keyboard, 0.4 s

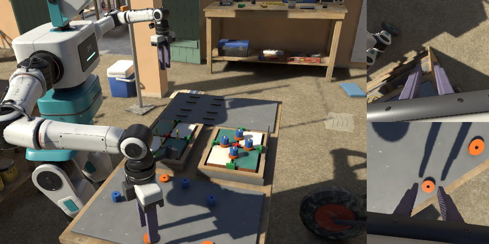R -114 615 568, 0 100 0, 46 0 -89, 47. L -116 533 1563, 0 100 0, 63 0 78, 29. Camera 659, -2 48 88, 100 4 0

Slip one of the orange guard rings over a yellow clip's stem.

R> f19
